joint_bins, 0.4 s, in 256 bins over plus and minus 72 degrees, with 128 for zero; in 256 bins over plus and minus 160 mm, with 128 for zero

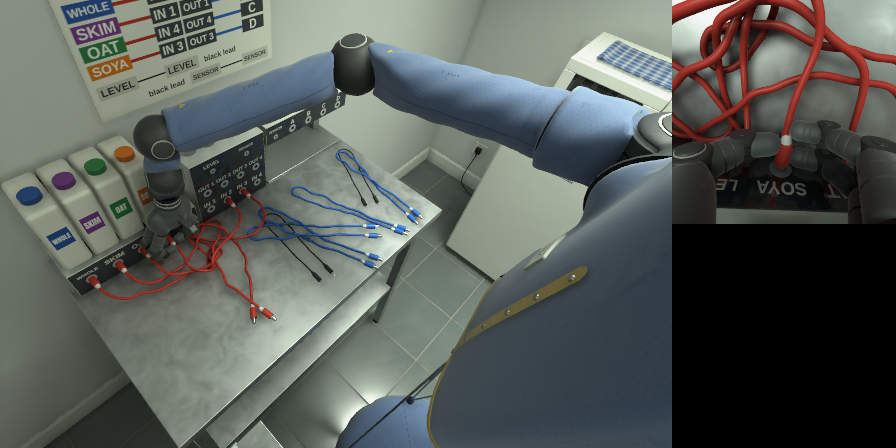R joints 82 8 -100 72 -70 -10 65, 878 108 32, 14 7 -99, 2 100 7, 7, tips 0 -15 158, 15 14 160, -15 16 161. Torso joints 805. Base. Camera 243 391 898, 31 -55 -77, -80 -59 10

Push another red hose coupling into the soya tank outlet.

128 128 128 127 128 128 127 0 128 128 128 128 128 128 128 128 128 128 128 128 128
